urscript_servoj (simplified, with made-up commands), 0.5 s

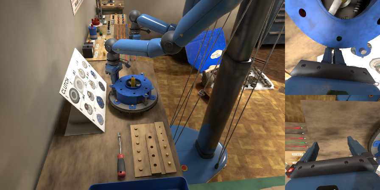R joints 22 -2 108 0 -106 -34, 395 -343 165, 0 0 -100, -20 98 0, 94. L joints -32 32 51 0 -82 -4, 533 -65 108, 0 -1 -100, 58 81 -1, 12. Torso joints 836. Base. Camera 476 855 742, -9 -78 -63, -99 10 1
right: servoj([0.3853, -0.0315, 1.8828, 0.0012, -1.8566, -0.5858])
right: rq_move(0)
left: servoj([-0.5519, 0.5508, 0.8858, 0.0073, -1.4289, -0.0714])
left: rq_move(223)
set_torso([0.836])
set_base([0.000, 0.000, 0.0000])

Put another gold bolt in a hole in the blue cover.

left: servoj([-0.5535, 0.5520, 0.8687, 0.0074, -1.4137, -0.0701])
left: rq_move(255)
set_base([0.000, 0.000, -0.0002])
